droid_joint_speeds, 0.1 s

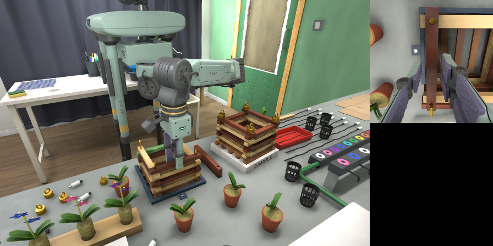R joints -43 103 75 108 73 100 22, 668 -102 112, 0 0 -100, -100 0 0, 28. Torso joints 581. Base. Camera 1097 -297 471, -79 41 -46, 47 88 -1

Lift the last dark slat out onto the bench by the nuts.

[0.00, 0.00, 0.00, 0.00, 0.00, 0.00, 0.00, 0.92, 0.000, 0.000, 0.000, 0.00]
